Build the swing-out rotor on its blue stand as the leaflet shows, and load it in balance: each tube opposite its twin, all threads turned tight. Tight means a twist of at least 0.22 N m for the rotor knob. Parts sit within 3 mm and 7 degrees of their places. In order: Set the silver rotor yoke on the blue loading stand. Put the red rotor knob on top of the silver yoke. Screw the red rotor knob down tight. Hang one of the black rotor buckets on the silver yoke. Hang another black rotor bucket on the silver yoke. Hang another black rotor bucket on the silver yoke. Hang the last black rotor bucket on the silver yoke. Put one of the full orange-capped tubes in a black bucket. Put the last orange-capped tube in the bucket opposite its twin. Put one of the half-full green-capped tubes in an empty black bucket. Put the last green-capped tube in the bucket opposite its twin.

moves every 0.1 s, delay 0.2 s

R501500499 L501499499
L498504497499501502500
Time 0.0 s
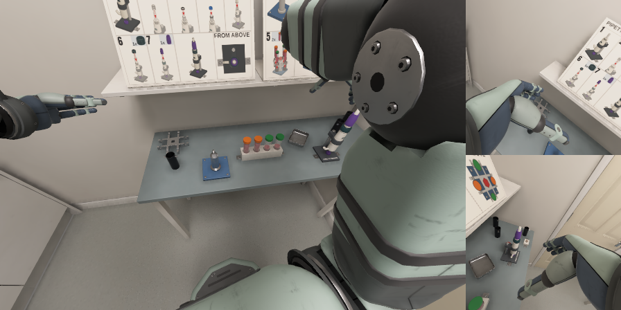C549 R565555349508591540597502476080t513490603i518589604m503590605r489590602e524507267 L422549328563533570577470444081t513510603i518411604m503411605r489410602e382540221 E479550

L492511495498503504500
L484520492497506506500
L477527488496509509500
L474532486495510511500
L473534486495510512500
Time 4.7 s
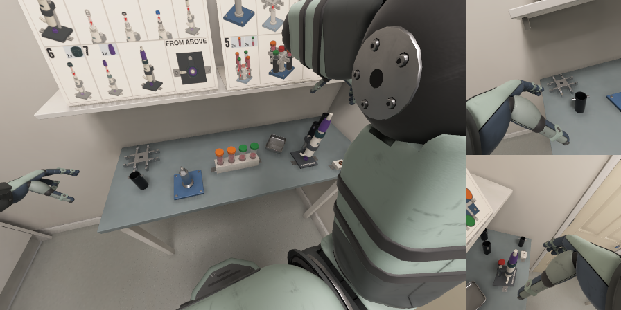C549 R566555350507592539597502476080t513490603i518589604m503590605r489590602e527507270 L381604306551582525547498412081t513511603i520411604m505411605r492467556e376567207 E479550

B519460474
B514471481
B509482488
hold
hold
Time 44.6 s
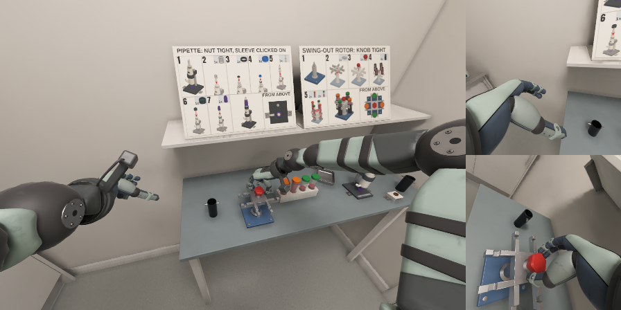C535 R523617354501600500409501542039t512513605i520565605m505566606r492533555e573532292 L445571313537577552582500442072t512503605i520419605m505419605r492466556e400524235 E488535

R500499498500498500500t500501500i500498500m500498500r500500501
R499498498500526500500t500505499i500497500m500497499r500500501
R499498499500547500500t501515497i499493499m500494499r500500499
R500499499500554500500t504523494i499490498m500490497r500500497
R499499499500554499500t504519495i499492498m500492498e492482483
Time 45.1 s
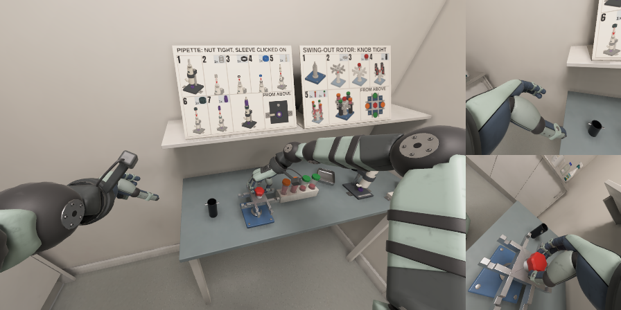C535 R523617354500600500400500508032t512517604i520562605m505561605r492534555e572535295 L445571312537577552582500442072t512503605i520419605m505419605r492466556e400524234 E488535

R498499500500555499500t504515496m500493498r500500498
R498499500501556499500t504511498i499494499m500495499r500500498
R499498499501555499500t504508499i499497500m500497500r500500498
R499499499501555500500t503506499i499498500m500499500r500500498
R498499500501554500500t503505500i499498500r500501498
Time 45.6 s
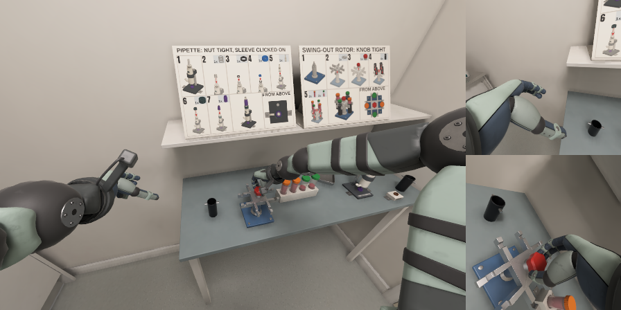C535 R523617354500600499453501588029t511518604i520560605m505559605r492534552e564524287 L445570313537577552582500442072t512503605i520419605m505419605r492466556e400524235 E488535

R499499500501555499500t502503500i500499500m500499500r500501499
R499500499501556499500t501501500m500499500r500500501
R499500499501548500500t500501500i500501500m500501500
R499500499501527500500t501500500i500501500
R500500498500509500500i500502500m500501500
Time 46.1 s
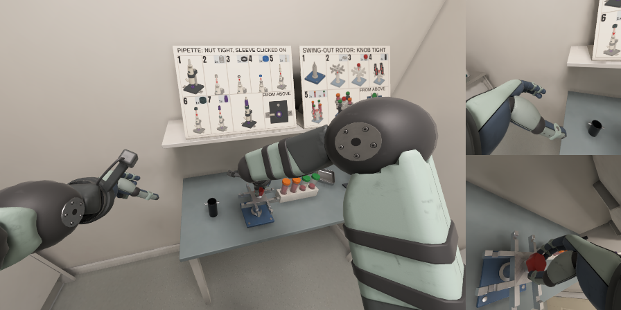C535 R524616354500600500562500579031t511516605i520561605m505560605r492534550e534525289 L445570313537577552582500442072t512503605i520419605m505419605r492466556e400524235 E488535

Rt500499500
R501499498t500496500i500504500m500503500
Rt500494500i500505500m500505500r500500502
Rt501496500r500500503
R502500500r500500503
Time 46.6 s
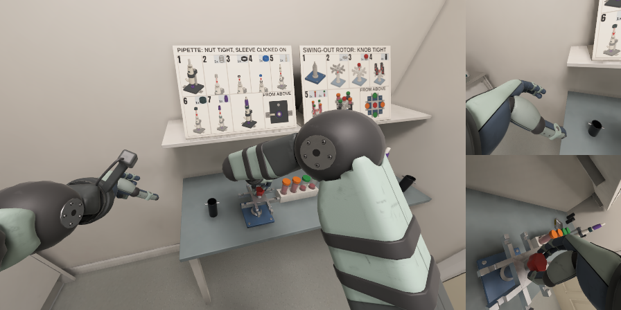C535 R523616354500600500579500561035t512515605i520563606m505563606r492534551e529528291 L445570312537577552582500442072t512503605i520419605m505419605r492466556e400524235 E488535

R503499500r500500503
R502499500
Rm500499500
hold
R501500499500499500500
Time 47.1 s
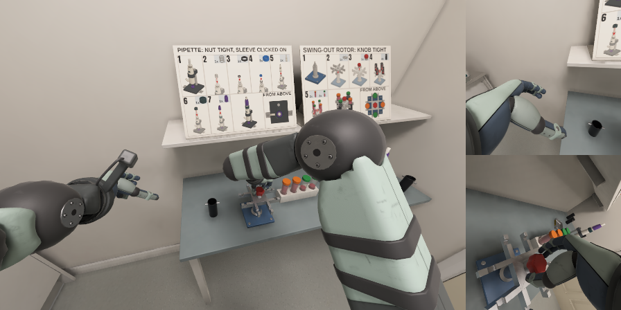C535 R524616354500600500579500561043t513512605i520567606m505568606r492534555e529528291 L445570313537577552582500442072t512503605i520419605m505419605r492466556e400524235 E488535

R501499499500483500500
R501498500500461500500
R501499500500450500500
R501499499500447501500
R501499499500447501500
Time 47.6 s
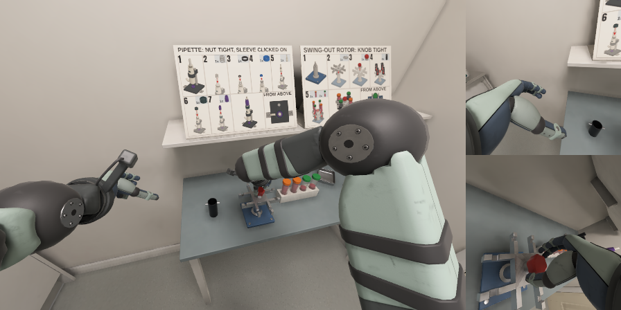C535 R524616355501600500549500587043t513511605i520567606m505567606r492534555e536525288 L445570313537577552582500442072t512503605i520419605m505419605r492466556e401524235 E488535

R501500500500446500500e562506502
R501500500500446500500
R501500499500446500500t500501500i500499500m500499500
R501500498500445500500t500503500i500498500m500498500
R500499498500445500500t500501500i500499500m500499500
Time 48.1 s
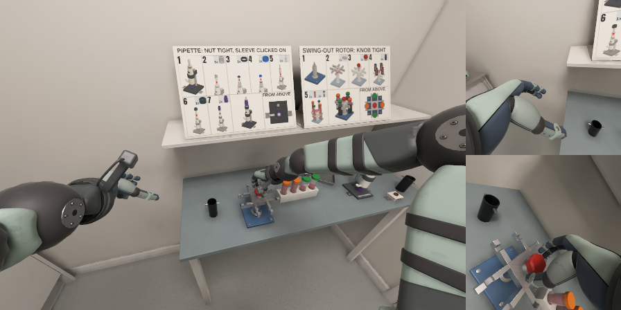C535 R523617355500600500451501587043t513511605i520567606m505567606r492534555e565525287 L445571313537577552582500442072t512503605i520419605m505419605r492466556e400524235 E488535

R500499498500446500500t500503500i500497500m500496500
R500500498500448501500m500497500
R501500498500462501500t500512498i499494499m500494498r500500499
R500500498500484500500t500502500i500498500m500498500r499500500
R499499498500512500500t500502500i500498500m500498500
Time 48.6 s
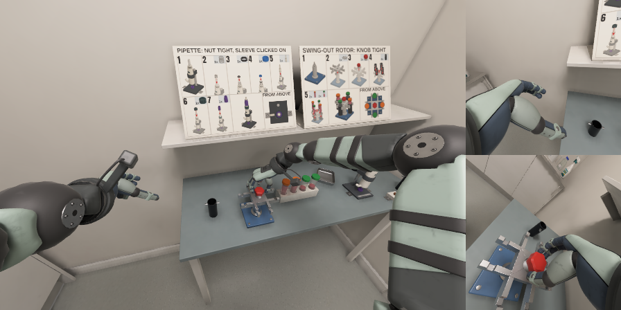C535 R523617354500600500401500513037t513514605i520564606m505563606r492534555e572536296 L445571313537577552582500442072t512503605i520419605m505419605r492466556e400524235 E488535

R499498498500538500500t500510498i500494499m500495499r500500499
R500498499500552500500t502518495i499491498m500492497r500500497
R500499499500555500500t503515497i499493499m500493498
R499498500500555499500t503512497r500500498
R499498500500554499500t503508498i499495499m500495499r500500498e471482491
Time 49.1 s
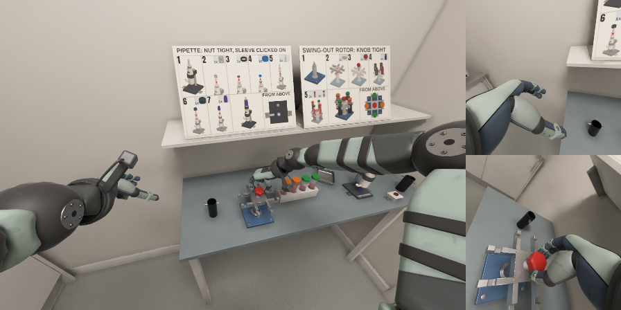C535 R523617354500600500416500554029t511519604i520561605m505560605r491534553e573532292 L445570312537577552582500442072t512503605i520419605m505419605r492466556e400524235 E488535

R499498500501555499500t502506499i500497499m500497499r500500498
R499498500501555499500t502505500i500498500m500499500r500500498
R499499500501555500500t502505500i500499500r500501498
R499499500501555500500t502505499r500501500
R499499500500554499500t501503500
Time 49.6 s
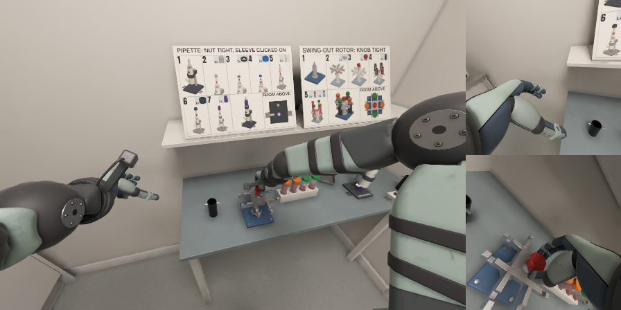C535 R524617355500600499504501600031t512516605i520560605m505560605r491534550e556523287 L445570313537577552582500442072t512503605i520419605m505419605r492466556e400524235 E488535

R499499500500553499500t500501500i500501500m500500499r500499501
R499499500501523500500t501500500m500501500
R499499500501478500500i500502500
R502499499500453500500t501499500i500502500m500501500
R503499498500447500500t500498500i500503500m500502500
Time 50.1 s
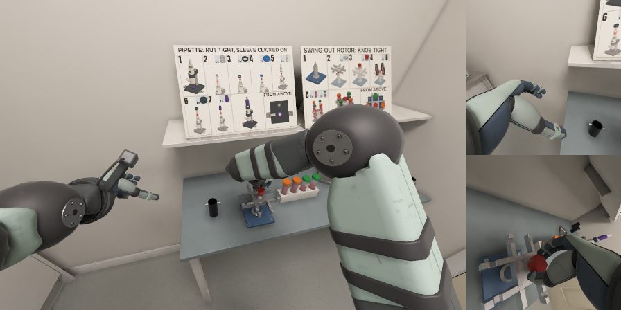C535 R524617355500600500570500572033t511515605i520561605m505561605r491534551e533527290 L445571313537577552582500442072t512503605i520419605m505419605r492466556e401524235 E488535

R502500499500446501500t500496499i500505500m500506500r500500501e561499499
R500500500500445501500i500504500r500500503
R500500500500445500500t500498500r500500504
R501499499500446500500t500502500i500499500m500499500
R501499498500445500500i500499500m500499500
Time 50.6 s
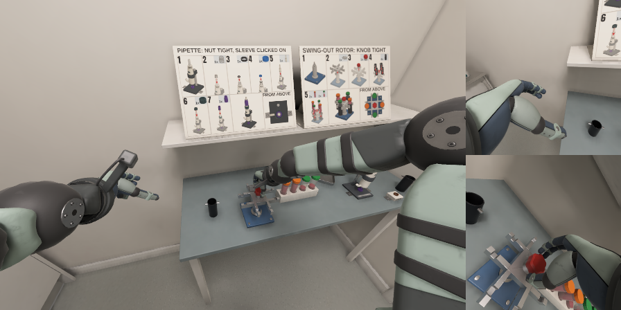C535 R523617355500600500469500595042t512511604i520566605m505566605r491534552e560523287 L445571313537577552582500442072t512503605i520419605m505419605r492466556e400524235 E488535

R500500498500445500500t500501500r500500501
R500500498500446500500t500504500i500497500m500497500
R500500498500448500500t500505500i500495500m500495500
R500500498500463500500
R500500498500484500500t500505500
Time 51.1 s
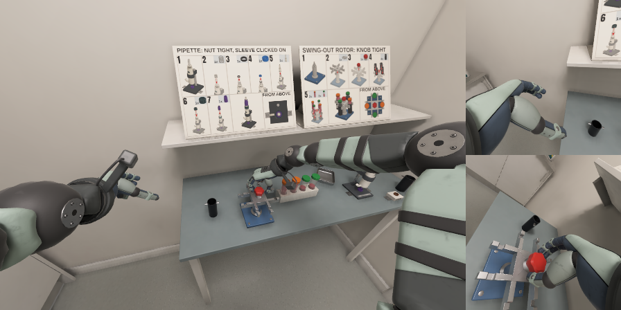C535 R523617354500600500403500522037t513514604i520564605m505564605r491534555e573533293 L445570313537577552582500442072t512503605i520419605m505419605r492466556e400524235 E488535

R500499498500512500500t501514497i499493499m500494498r500500498
R500499498500538500500t502520494i499490498m500491497
R500498499500552500500t502517495i499492498m500493497r500500497e509482479
R499498499500555500500t503515496i499491498m500492498
R499498500501555500500t503511498i499493499m500494499r500500498
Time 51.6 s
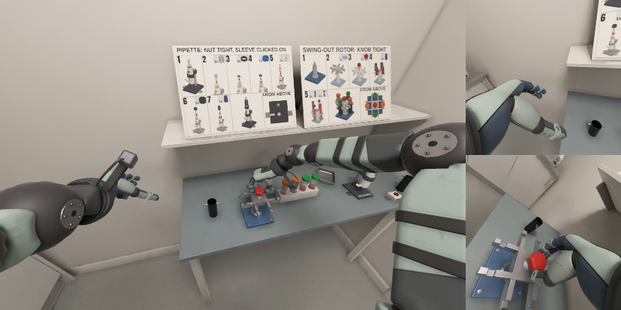C535 R523617354500600500403500526028t512520604i520561605m505560605r491534554e573534294 L445570312537577552582500442072t512503605i520419605m505419605r492466556e400524234 E488535

R499498500501555499500t503509498i499494499m500496499r500500498
R499498500500554499500t502507499i499496499m500497499r500500498
R499498500500554500500t501505500i500497500m500499500r500501498
R499499500501555500500t501504500i500499500
R499499500501555499500t502504500m499500500
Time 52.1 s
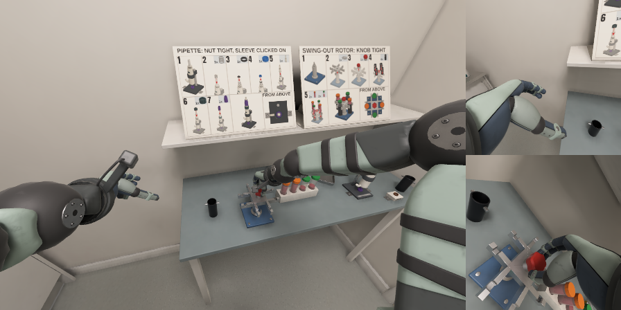C535 R524617355500600499483501599030t512518604i520560605m505559605r491534550e562524287 L445571313537577552582500442072t512503605i520419605m505419605r492466556e400524235 E488535

R499499500500554499500t501502500m500500499
R499499500500554500500t501501500i500501500m500500499r500499501
R499500500500522500500t501501500m500501500
R500500500500477500500t502501500i500502500
R502499499500453501500t501500500i500502500m500501501
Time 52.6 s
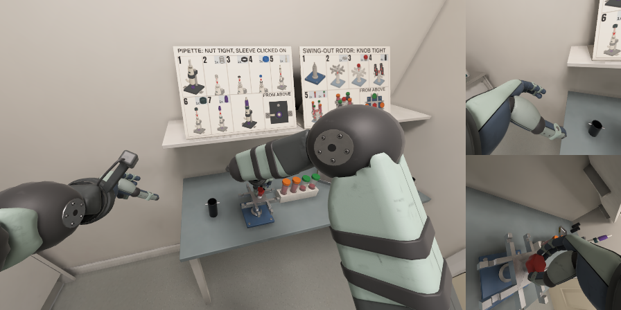C535 R524617355500600501571499570032t510515605i520560605m505560604r491534550e533527290 L445571313537577552582500442072t512503605i520419605m505419605r492466556e401524235 E488535

R503499498500446501500t500499499i500503500m500502500
R502500498500446500500t500496499i500505500m500506500r500500501
R500500500500446500500t500496499r500500503e561508501
R500500500499446500500t500498500r500500504
R501500499500445500500t500501500i500499500m500499500
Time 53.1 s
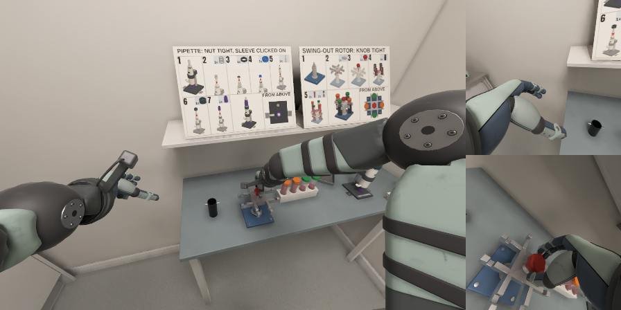C535 R523617355500600500500500600038t512513604i520564605m505563605r491534550e553522287 L445570313537577552582500442072t512503605i520419605m505419605r492466556e400524235 E488535

R501500498500445501500t500502500i500499500m500499500r500500502
R501500498500445501500r500500502
R500500498500446500500t500504500i500497500m500497500
R500500498500447500500t500505500i500495500m500495500
R500500498500463500500t500505500
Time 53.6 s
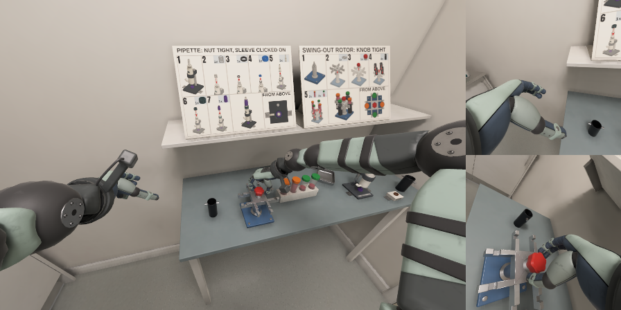C535 R523617355500600500409500541040t512513604i520565605m505565605r491534555e574531291 L445570313537577552582500442072t512503605i520419605m505419605r492466556e400524235 E488535

R500499498500484500500t501505500m500498500r500500499
R500498498500512500500t501514497i499493498m500495498r500500498
R500499498500538500500t502522494i499489498m500491497r500500497
R500498499500551500500t502519495
R500498499500555500500t503518495i499489498m500491498r500500498e499482482
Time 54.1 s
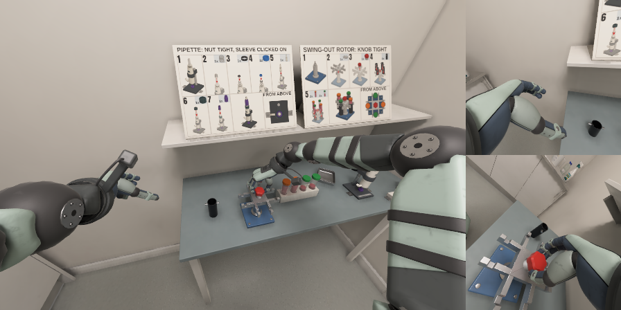C535 R523617354500600500401500516029t512519604i520561605m505560604r491534554e572536296 L445570312537577552582500442072t512503605i520419605m505419605r492466556e400524234 E488535

R499498500500556499500t503514496i499491498m500493498r500500498
R499498500501555499500t503510498i499494499m500495499r500500498
R499498500501555500500t503507499i499496499m500497499r500500498
R499499500500554500500t503505500i499497500m500499500r500501498
R499499501500555500500t503504500i499498500m500500501
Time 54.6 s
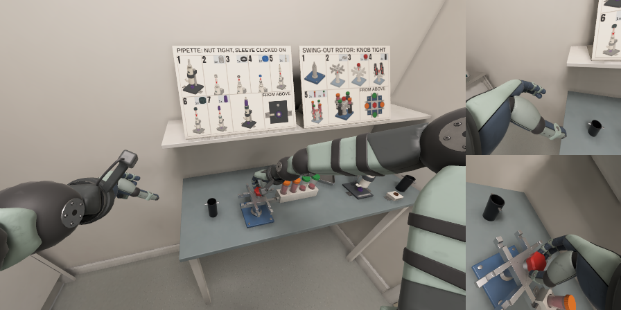C535 R523617354500600500463500593029t512519604i521561605m505559605r491534551e567526288 L445570313537577552582500442072t512503605i520419605m505419605r492466556e400524235 E488535

R499499500501554499500t502504499i499499500m500501500
R499499500501555499500t501503500m500500499
R499499500500555500500t500501500i501501500r500499501
R499500500500538500500t501501500i501501500m500501500
R499501499500516500500t501501500i501502500
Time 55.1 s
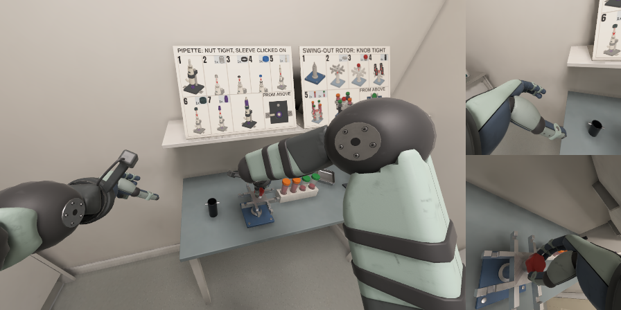C535 R524617355501600500553499585031t511516605i520560605m505560605r491535549e537525289 L445571313537577552582500442072t512503605i520419605m505419605r492466556e400524235 E488535

Rt501500500i500502500m500501501
Rt501499500i500503500m500502500
Rt501495500i500505500m500505500r500500501
Rm500505500r500500503
Rt501497500r500500504
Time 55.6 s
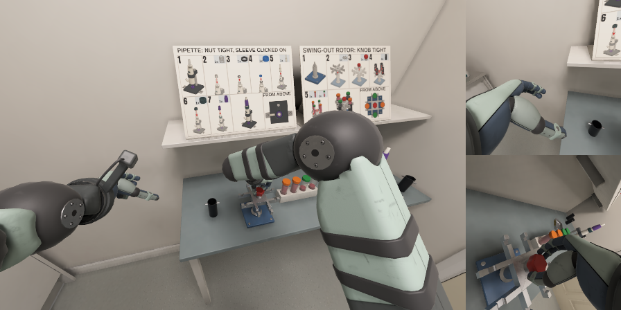C535 R524617355500600501579499562034t512515605i521563605m505562605r491534550e529529291 L445570313537577552582500442072t512503605i520419605m505419605r492466556e400524235 E488535

R501499499500493500500i499501500
R502499499500473500500r500500502
R502499499500454501500
R501499498500447501500r500500501e553487494
R501499499500446501500
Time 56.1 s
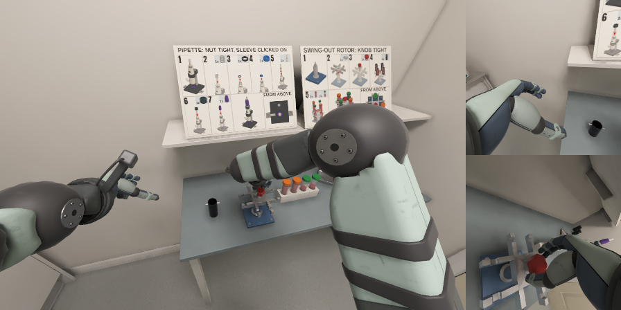C535 R524617354501600500558499581043t513511605i520567605m505567605r491534554e533526289 L445571312537577552582500442072t512503605i520419605m505419605r492466556e401524235 E488535

R501500500500446500500t500501500
R501500500500446500500
R501499500500445500500
R501499499500445500500
R501500498500445500500t500506499i500497500m500497500
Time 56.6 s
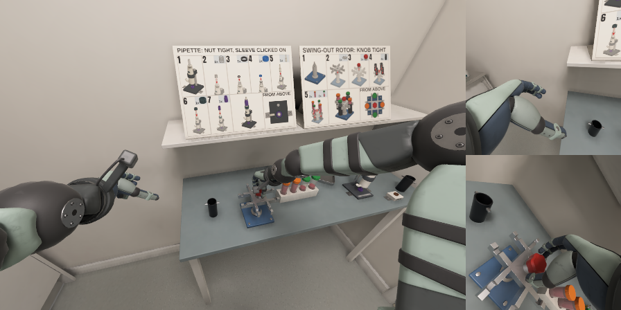C535 R523617355500600500460500592042t513511605i520567605m505567605r491534555e563524287 L445571313537577552582500442072t512503605i520419605m505419605r492466556e400524235 E488535

R500500498500445500500t500502500i500498500m500498500
R500500499500447500500t500504500i500495500m500495500
R500499499500454500500t500503500i500498500m500499500
R500499498500473500500t501514498i500493499m500494499r500500499
R500499497500498500500t502524493i499488497m500490497r500500497
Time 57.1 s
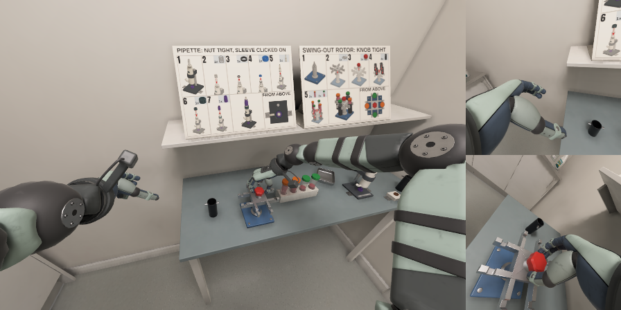C535 R523617355500600500401500513035t513515605i520563605m505563605r491534555e573535295 L445570313537577552582500442072t512503605i520419605m505419605r492466556e400524235 E488535

R500499497500526500500t502527491i499486497m499488496
R499499498500546500500t502517495i499490498m500493498r500500498
R499498499500554500500t503511497i499494499m500496499r500500498e505483480
R499498500500556500500t503508498i499496499m500497499r500500498
R499499500501556500500t503505499i499497500m500499500r500500498
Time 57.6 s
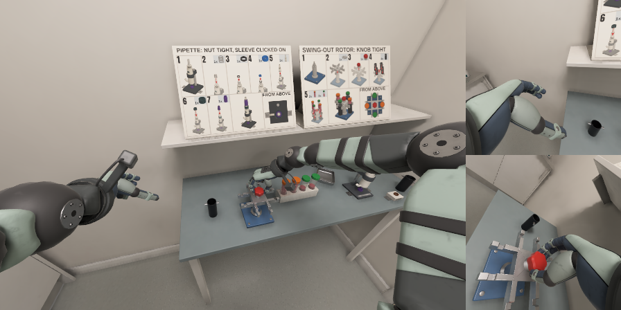C535 R523617354500600500410500544028t511520604i520562605m505561604r491534552e573533293 L445570312537577552582500442072t512503605i520419605m505419605r492466556e400524235 E488535

R499499500501555499500t503504500i500499500m500501500r500501498
R499498500500555499500r500501498
R499499500501555500500t502506499i500498500m500499500
R499499499501555500500t503507499r500501498
R499499500501556499500t502505499i500499500m500499500r500501499
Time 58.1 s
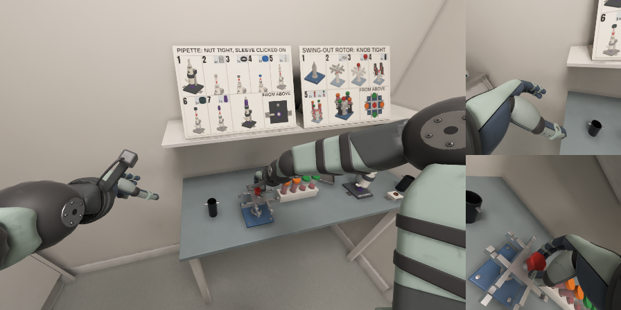C535 R524617355500600499493501600031t512518605i520562605m505561605r491535549e559524288 L445570313537577552582500442072t512503605i520419605m505419605r492466556e400524235 E488535

R499499500501555499500t501501500i500500499m500501500r500500501
R499499499501542499500t500499500i500501500
R500499500501501500500t501499500m500501500
R501499500501463500500t501499500i500502500m500501500
R503499498500449500500t500499500m500501500
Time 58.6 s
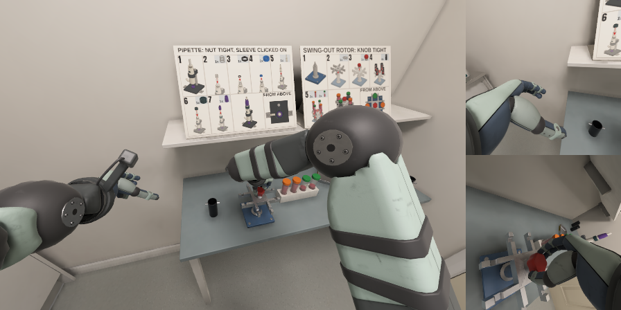C535 R524617354500600500571500571032t511517604i520562605m505562605r491535549e533527290 L445570313537577552582500442072t512503605i520419605m505419605r492466556e401524235 E488535

R503499498500446500500t500496500i500504500m500504500
R501499500500446501500
R500500501500445501500t500496500r500499502e562511503
R501500500501445500500r500499504
R501499499501446500500t501501500i500499500m500499500r500499504
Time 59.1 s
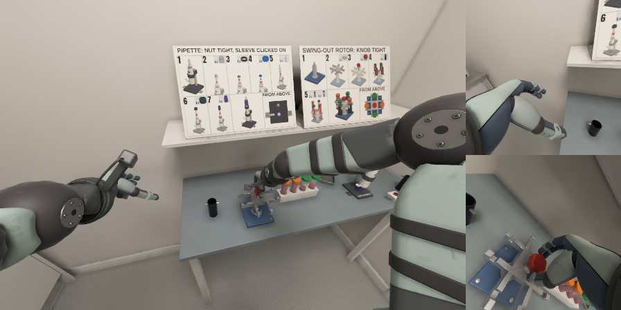C535 R523617355500600499479501598041t512513604i520566605m505566605r491535549e556523287 L445570313537577552582500442072t512503605i520419605m505419605r492466556e400524235 E488535

R501499498500445500500r500500504
R500499498500445500500t501503500i500498500m500498500
R500500499500447500500t500505500i500495500m500496500
R500500499500454500500t500505500m500496500
R500500498500473500500t500505500i500498500m500498500
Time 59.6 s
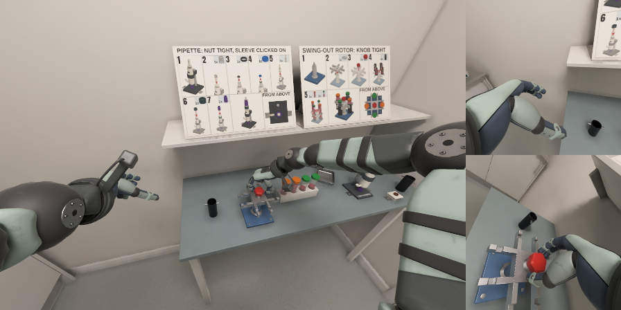C535 R523617354500600500405500532039t513513604i520565605m505565605r491534555e574533292 L445571313537577552582500442072t512503605i520419605m505419605r492466556e400524235 E488535

R500499497500497500500t501514497i499494499m500495499r500500498
R500499497500526500500t502521494i499489498m500491497
R500499498500547500500t502518495i499490498m500492498r500500498
R499498499500553500500i499490498m500491498r500500498e505483480
R499498499500555500500t503513497i499492498m500493498r500500498
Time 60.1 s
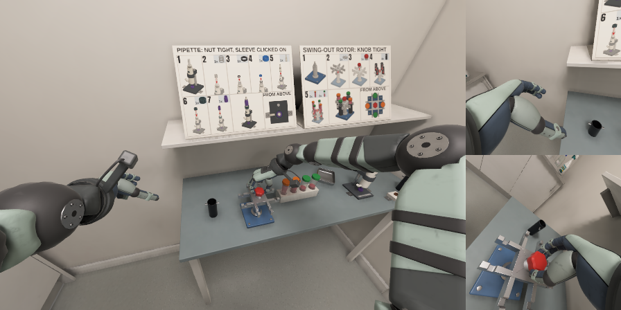C535 R523618354500600500403500526028t511520604i520562605m505561605r491534553e573535295 L445571312537577552582500442072t512503605i520419605m505419605r492466556e400524234 E488535

R499498500500555500500t503509498i499494499m499495499r500500498
R499498500501555499500t503506499i499496499m499497499r500500498
R499498500501555499500t503505500i500497500m500499500r500500498
R499499500501555500500t502504500i500498500r500501498
R499499499501555500500t502503499i500499500m500501500r500501499
